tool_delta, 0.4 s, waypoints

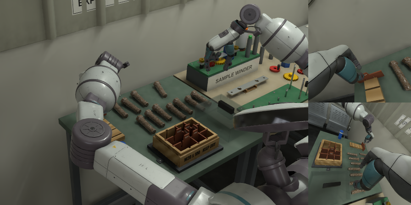R 290 874 1621, -1 100 0, -99 0 -15, 34, tips 22 21 153, 22 95 155, 8 55 93. L -230 1002 1560, -6 100 6, 75 8 -66, 5, tips 21 -40 153, 24 -76 155, 8 -54 92. Base. Camera 1126, 2 55 84, 100 -3 0

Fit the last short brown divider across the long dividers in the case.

R500500500500500500499t500500500i500500500m500500499 L501503535500500500496t500493500i501509500m500500499 B500500500
